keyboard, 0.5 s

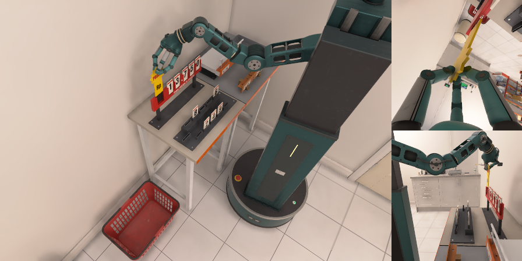R -132 758 852, -49 65 -58, 78 3 -63, 2, tips 0 -12 153, 6 4 151, -6 4 152. Base. Camera 1086, 3 81 59, 100 -3 0

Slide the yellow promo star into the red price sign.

> a1 f28 z4 index 1 0 1 middle 0 -1 1
